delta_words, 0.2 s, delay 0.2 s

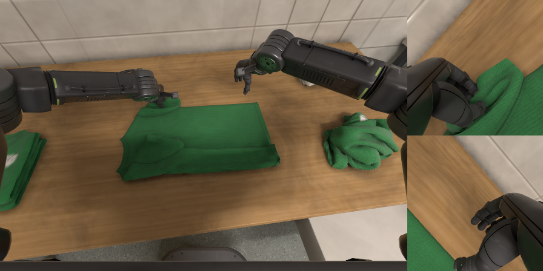R 125 433 503, -1 100 0, -28 0 96, 50, tips 13 8 104, 18 71 106, 3 71 106, -11 71 102, -23 73 92. L -152 522 497, 1 100 1, 8 1 -100, 1, tips 13 -36 102, 17 -50 104, 4 -50 104, -10 -48 102, -23 -50 92. Base. Head 0 55. Camera 1334, 0 82 57, 100 0 0

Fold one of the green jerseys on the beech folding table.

R right 0 open 1t500499500i500500500m500501500r500500500l500500500 L down 4 near 5 tipaway 0 close 1t503478488i500516494m500506498r500503500l500502500 B500500500
